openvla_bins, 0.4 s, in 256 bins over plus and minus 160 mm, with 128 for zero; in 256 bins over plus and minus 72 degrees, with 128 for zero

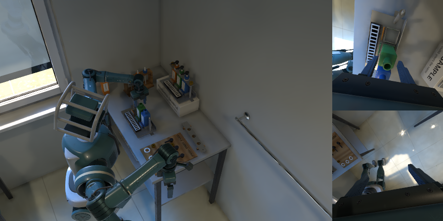R 6 305 1328, -1 69 72, 16 71 -68, 110. L -171 -45 2106, -1 69 72, 85 -37 36, 55. Base. Camera 1640, 1 -69 -72

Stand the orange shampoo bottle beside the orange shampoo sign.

128 128 128 128 128 128 255 78 66 134 129 104 102 149 128 128 128
